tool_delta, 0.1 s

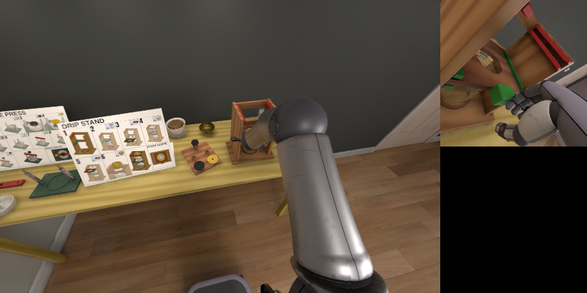R 187 536 525, 16 97 20, 60 -26 75, 23, tips 13 21 104, 17 56 105, 3 58 105, -11 58 102. Base. Head -11 46. Camera 698, 0 72 70, 100 0 0

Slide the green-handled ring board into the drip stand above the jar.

R493496492500500499503t500500500i501505501m500500500r500500500 B500500500
